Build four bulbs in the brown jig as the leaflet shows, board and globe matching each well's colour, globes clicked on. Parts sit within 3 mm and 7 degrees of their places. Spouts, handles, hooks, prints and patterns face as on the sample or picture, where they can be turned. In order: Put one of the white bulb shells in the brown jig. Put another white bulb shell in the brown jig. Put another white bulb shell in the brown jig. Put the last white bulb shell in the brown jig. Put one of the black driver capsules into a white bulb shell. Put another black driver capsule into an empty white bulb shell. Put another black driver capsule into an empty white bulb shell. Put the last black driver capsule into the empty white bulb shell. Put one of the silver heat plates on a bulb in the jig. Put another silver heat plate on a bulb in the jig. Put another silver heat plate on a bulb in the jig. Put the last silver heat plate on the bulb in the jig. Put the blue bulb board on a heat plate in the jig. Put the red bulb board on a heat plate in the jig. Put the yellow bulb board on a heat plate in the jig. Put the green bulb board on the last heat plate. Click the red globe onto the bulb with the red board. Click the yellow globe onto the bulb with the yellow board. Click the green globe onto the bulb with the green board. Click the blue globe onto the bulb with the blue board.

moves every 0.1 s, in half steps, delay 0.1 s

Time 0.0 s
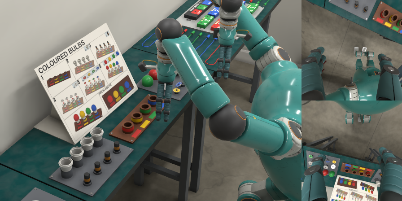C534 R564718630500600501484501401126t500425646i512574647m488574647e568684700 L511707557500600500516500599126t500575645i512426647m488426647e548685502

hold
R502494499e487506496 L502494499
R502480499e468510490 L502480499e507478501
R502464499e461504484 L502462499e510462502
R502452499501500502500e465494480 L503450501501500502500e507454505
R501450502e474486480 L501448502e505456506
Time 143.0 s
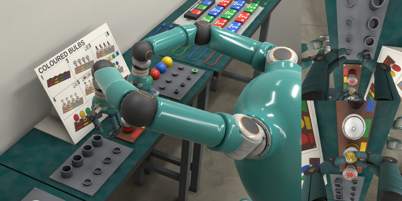C534 R489763626495600499593505463021t500478630i512515631m488517631e548712675 L464751576500600500412500547025t500522646i512479647m488479646e492680507

Rt500492500i500512500
Rt500495500
R500498500t500499499
R500480500
R502460504
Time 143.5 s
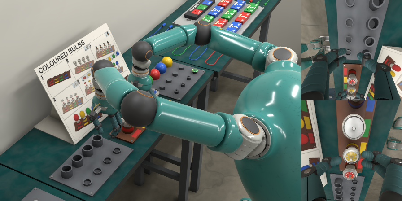C534 R489763626495600499593505463042t500469630i512528631m488529631e548712675 L464751576500600500412500547025t500522646i512479647m488479646e492680507

R512444519
R525438536
R544454560500502500500e545472549
R556476579499504498500e561482563
R562492587501504497500
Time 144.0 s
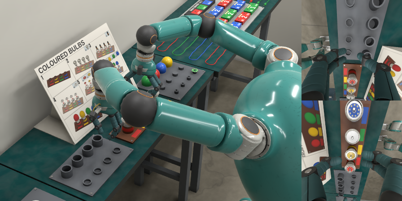C534 R496750636494600499592505462042t500469630i512529631m488529631e557704685 L464751576500600500412500547025t500522646i512479647m488479646e492680507

R565500588501502497500
R563508589501502497500
R562510587501504497500
R562514587501504497500e584502545
R562516585501504497500e585500540
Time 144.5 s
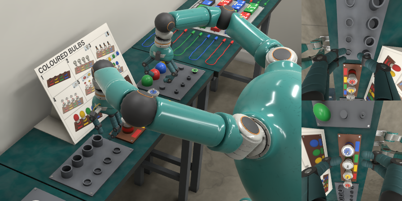C534 R511751657496600500591504459042t500469630i512529631m488529631e574706699 L464751576500600500412500547025t500522646i512479647m488479646e492680507

R562516587501504497500e586498532
R560518586501504497500e585496526
R560522586501504497500
R562524585501504497500
R562526585
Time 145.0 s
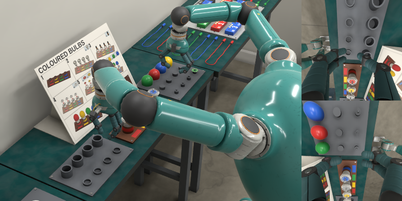C534 R527755681498600500590502456042t500469630i512529631m488529631e598705708 L464751576500600500412500547025t500522646i512479647m488479646e492679507

R559526584499502498500
R560530586499504498500
R558534583501504497500
R554540576
R545542562
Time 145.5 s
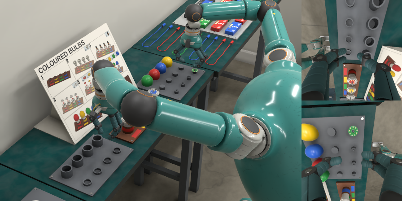C534 R543763704500600500588500453042t500469630i512529631m488529631e618704709 L464751576500600500412500547025t500522646i512479647m488479646e492679507

R529536539
R512528519
R503518505
hold
hold
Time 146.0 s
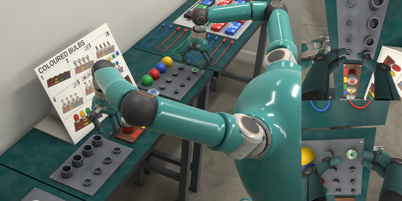C534 R550772714500600500588500453042t500469630i512529631m488529631e624705709 L464751576500600500412500547025t500522646i512479647m488479646e492679507

hold
hold
R499512498t500507500i500495500m500494500
R499522498
R499524498i500495500
R499518498i500495500m500494500
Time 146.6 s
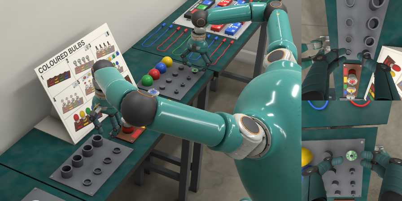C534 R550775714500600500588500453032t500475630i512525631m488524631e624706709 L464751576500600500412500547025t500522646i512479647m488479646e492679507

Rt500501500i500495500m500494500
R500502500t500502500i500495500m500494500
Rt500503500i500495500m500494500
Rt500504500i500495500m500494500
Rt500504500i500495500m500494500
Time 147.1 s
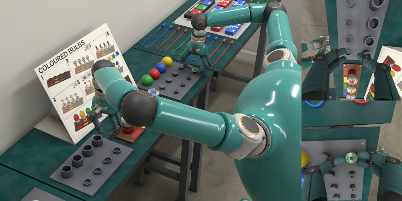C534 R550777713500600500588500453023t500478630i512519631m488517631e624706709 L464751576500600500412500547025t500522646i512479647m488479646e492679507

Rt500499500i500495500m500499500
Ri500498499m500501499
Rt500502498m500498498
Rt500504498
R500502500t500503499
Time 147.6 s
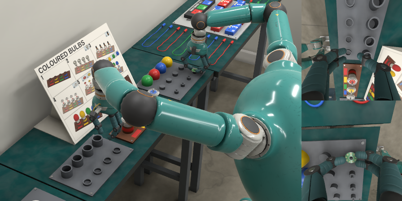C534 R550776713500600500588500453019t500478630i512515631m488515631e624706709 L464751576500600500412500547025t500522646i512479647m488479646e492679507

Rt500503499i500498499m500497499
Rt500503499
R500490500
R499472498m500497499
R486458482
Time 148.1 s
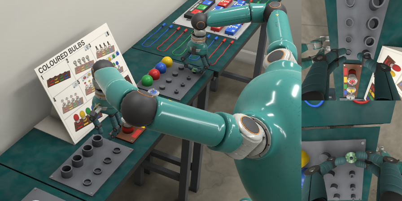C534 R550776713500600500588500453018t500479630i512515630m488514631e624706709 L464751576500600500412500547025t500522646i512479647m488479646e492679507

R466458455e470496502
R447462431e453498504
R439468419e435506504
R437474416
R437478416501500502500
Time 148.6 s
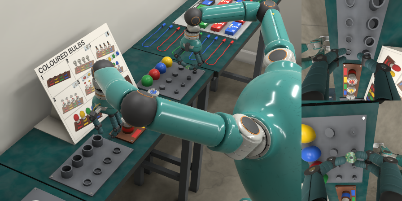C534 R540766700500600500588500453018t500479630i512515630m488514631e614705709 L464751576500600500412500547025t500522646i512479647m488479646e492680507

R437478416
R436480414
R434482415
R434484415e411500476
R436484414499500503500e415494469
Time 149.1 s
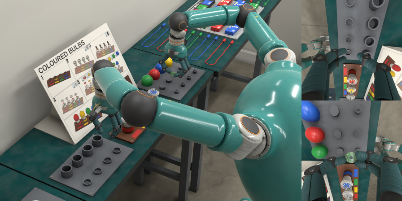C534 R523760677499600501588501453018t500479630i512515630m488513630e591709706 L464751576500600500412500547025t500522646i512479647m488479646e492680507

R436486414
R436488414
R436490414
R438494417
R441502424
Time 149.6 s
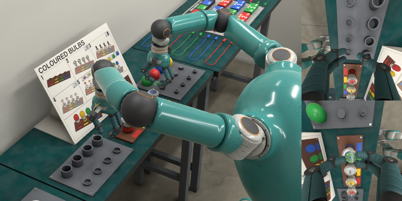C534 R506756653498600501588502453018t500479630i512515630m488513630e568708695 L464751576500600500412500547025t500522646i512479647m488479646e492680507

R454508440501500502500e447498453
R476516465
R491516487
R498512496
hold
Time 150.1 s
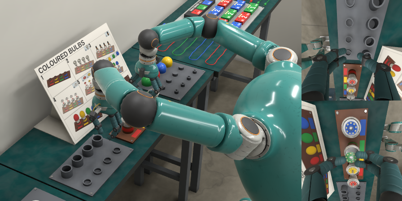C534 R496759640498600502588503453018t500479630i512515630m488513630e556709685 L464751576500600500412500547025t500522646i512479647m488479646e492680507

hold
hold
hold
R502508499502506499500
R503516496504510498500
R503518496502508499500
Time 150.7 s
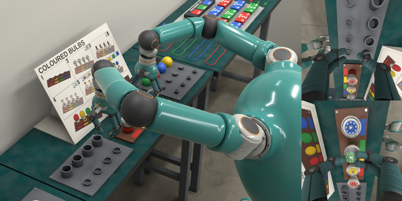C534 R496760640498600502587503451018t500479630i512515630m488513630e555710684 L464751576500600500412500547025t500522646i512479647m488479646e492680507

R501516497
R500510500
hold
hold
R500502500m500499500
R500504500t500501500i500499500
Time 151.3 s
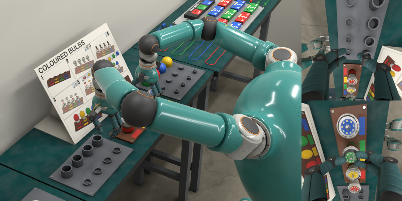C534 R497763639498600503586503449018t500479630i512515630m488513630e555711684 L464751576500600500412500547025t500522646i512479647m488479646e492680507

R500504500t500499500i500501500m500501500
Rt500497500i500502500m500502500
Rt500496500i500504500m500504500
Rt500493500i500509500m500511500
Rt500496500
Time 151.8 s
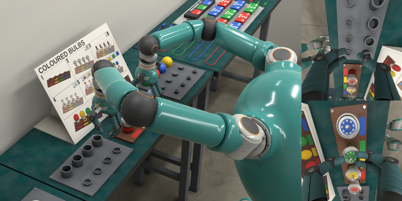C534 R497764639498600503586503449024t500476630i512518631m488516631e555711684 L464751576500600500412500547025t500522646i512479647m488479646e492680507

Rt500499500
hold
hold
hold
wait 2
R500486500
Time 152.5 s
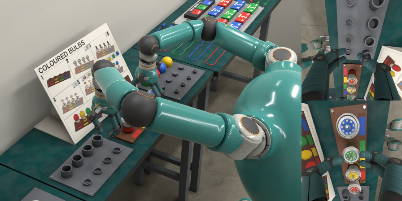C534 R497764639498600503586503449034t500474630i512525631m488525631e555711684 L464751576500600500412500547025t500522646i512479647m488479646e492680507

R500472500
R502460499
R501454497
R501460497
R500474500
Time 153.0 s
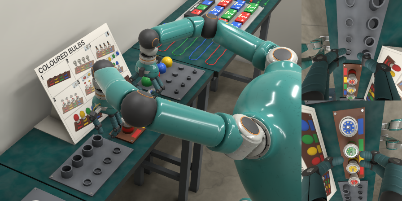C534 R497756639498600503586503449034t500474630i512525631m488525631e555708684 L464751576500600500412500547025t500522646i512479647m488479646e492680507

R500488500
hold
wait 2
Rt500495506i500506506m500506506
Rt500481514i500521514m500521514
Rt500464516i500538516m500537516
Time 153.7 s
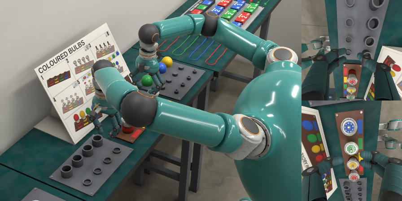C534 R497752639498600503586503449036t500473631i512526632m488526632e555706683 L464751576500600500412500547025t500522646i512479647m488479646e492680507

Rt500463510i500541509m500541509
Rt500470502
Ri500513499
hold
Rt500498499m500501500
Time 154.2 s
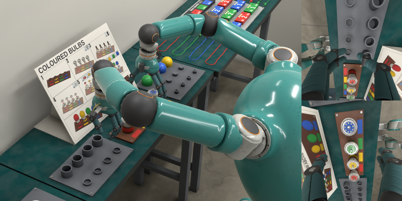C534 R497752639498600503586503449126t500426646i512574647m488574647e555706683 L464751576500600500412500547025t500522646i512479647m488479646e492680507

R501498502t500504500i500496500m500496500
R503492514t500512500i500488500m500488500
R506484533i500489500m500488500
R508486559t500510499i500489499m500489499e529488526
R511492580500498500500t500507499i500489499m500489499
R514496594t500505500i500489500m500489500
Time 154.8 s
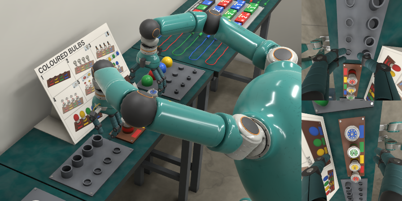C534 R498750648498600503586503449103t500439646i512560647m488559647e561704689 L464751576500600500412500547025t500522646i512479647m488479646e492680507

R515500600499496498500t500505500i500488500m500488500
R514504603t500506500i500488500m500489500
R516510602499498498500t500508500i500495500m500495500
R515512600500498500500t500509500i500495500m500495500e543502527
R515514600500496500500t500509500e540500522
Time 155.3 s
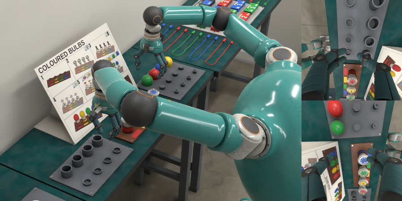C534 R501751672499600501587501451081t500447646i512545646m488545646e571706696 L464751576500600500412500547025t500522646i512479647m488479646e492680507

R515518600t500499500
R513524596499498498500t500501500i500494500m500495500
R512536586t500503500i500499500m500499500
R510538569m500501500
R507534541i500499500m500499500
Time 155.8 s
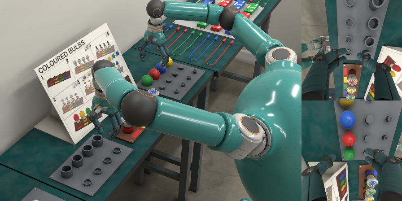C534 R505757698500600500588500453070t500453646i512540647m488540646e578709701 L464751576500600500412500547025t500522646i512479647m488479646e492680507

R504528516i500501500m500501500
R499516503m500501500
R498506501
Ri500501500
hold
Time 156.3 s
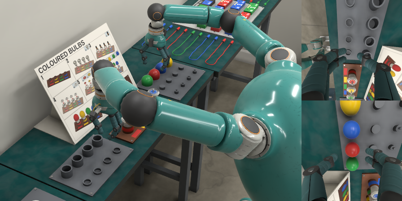C534 R506763704500600500588500453068t500456646i512541647m488542646e580712702 L464751576500600500412500547025t500522646i512479647m488479646e492679507

hold
R499512498t500505500i500495500m500495500
R499524498
R499536498t500505500i500495500m500495500
R500538500t500505500i500495500m500495500
R500532500t500505500i500495500m500495500
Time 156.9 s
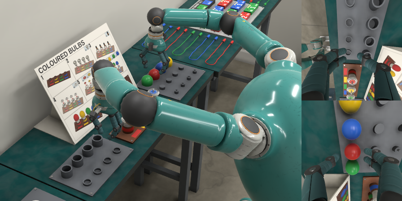C534 R505769704500600500588500453059t500461646i512537647m488537646e580714702 L464751576500600500412500547025t500522646i512479647m488479646e492679507

R500522500t500505500i500495500m500495500
Rt500505500i500495500m500495500
R500502500t500505500i500495500m500495500
Rt500505500i500495500m500495500
Rt500506500i500495500m500495500
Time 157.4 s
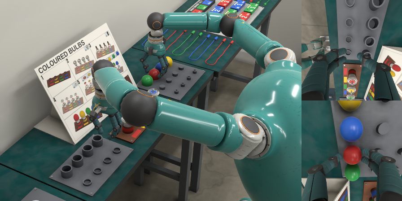C534 R505772704500600500588500453043t500469646i512529647m488529647e580716703 L464751576500600500412500547025t500522646i512479647m488479646e492679507

Rt500503500i500495500m500495500
Rt500505498i500497499m500497499
R500498500t500513496i500491498m500491498
R500482500t500522493i500485496m500485496e504486500
R499458498t500522492i500483495m500483495e499476498
R496434488t500522493i500482495m500482495e493470495
